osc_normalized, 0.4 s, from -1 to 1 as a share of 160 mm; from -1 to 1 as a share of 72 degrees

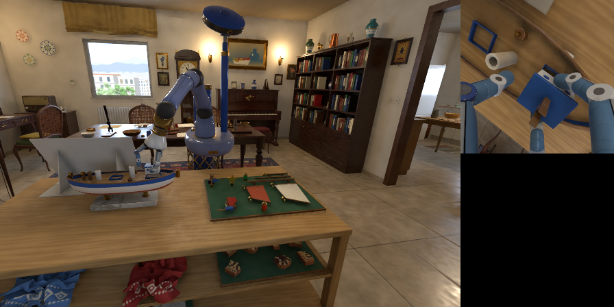R 612 -280 168, 0 -34 -94, -1 94 -34, 53, tips 0 -41 147, 27 16 147, -27 15 147. Base. Camera 1521 -104 507, -93 18 -31, 19 98 2

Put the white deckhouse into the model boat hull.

[-0.004, 0.000, -0.019, 0.000, 0.000, 0.000, 0.46, 0.000, 0.000, 0.000, 0.000, 0.000, 0.000, 0.000, 0.000, 0.000, 0.000, 0.000, 0.000]
